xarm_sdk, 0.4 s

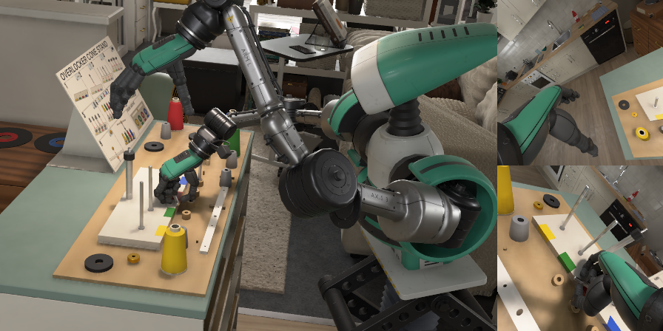R 523 -201 887, 0 1 -100, 98 17 0, 8, tips 17 30 106, 18 64 108, 6 43 74, -10 40 66, -22 39 59. L 584 121 1252, 0 0 -100, -100 0 0, 96, tips 15 12 123, 21 -106 124, 4 -106 125, -13 -107 122, -28 -104 102. Base. Camera 602 1126 1627, -17 -89 -43, -99 15 8
right.set_servo_cartesian([522.6, -201.0, 886.9, -179.9, -0.5, 100.1])
right.set_gripper_position(71)
right.move_thumb(17.3, 30.5, 105.9)
right.move_index(17.9, 63.7, 107.6)
right.move_middle(6.5, 43.4, 73.9)
right.move_ring(-9.7, 40.4, 65.6)
right.move_little(-21.6, 38.5, 59.2)
left.set_servo_cartesian([584.1, 120.7, 1251.6, -179.9, -0.1, -89.9])
left.set_gripper_position(850)
left.move_thumb(15.1, 12.0, 123.1)
left.move_index(21.1, -105.6, 124.2)
left.move_middle(4.0, -106.2, 125.3)
left.move_ring(-12.5, -106.9, 121.5)
left.move_little(-28.1, -104.4, 102.2)
base.move(0.0, 0.0, 0.0)

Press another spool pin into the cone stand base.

right.set_servo_cartesian([522.5, -200.8, 886.6, -179.8, -0.5, 100.1])
right.set_gripper_position(8)
right.move_thumb(17.3, 34.5, 105.9)
right.move_index(17.9, 57.8, 107.6)
right.move_middle(5.7, 43.8, 74.3)
right.move_ring(-9.7, 40.4, 65.8)
right.move_little(-21.2, 38.6, 58.8)
left.set_servo_cartesian([584.2, 120.7, 1251.6, -179.9, -0.1, -89.9])
base.move(-0.1, 0.0, 0.0)
